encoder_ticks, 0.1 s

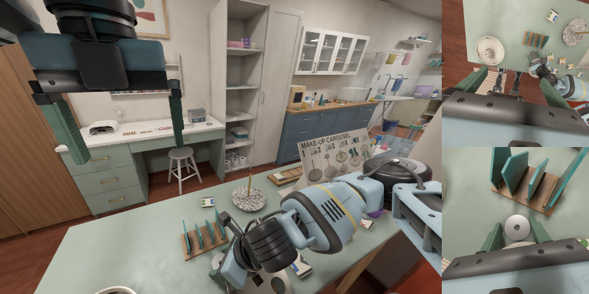R joints 119 49 -108 138 47 -60 -118, 421 -115 15, 41 34 -85, 64 -77 0, 56. L joints 151 8 -74 76 -62 115 -101, 431 9 390, 0 0 -100, 0 -100 0, 110. Torso joints 366. Base. Camera 213 -34 479, 83 -33 -44, -37 -93 0
3402,2606,816,3617,2579,1368,702,56,3768,2143,1205,2918,1342,3353,897,110,366,0,0,2048

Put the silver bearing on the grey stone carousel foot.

3401,2604,813,3612,2583,1368,696,41,3768,2142,1204,2916,1342,3354,896,110,366,0,0,2048
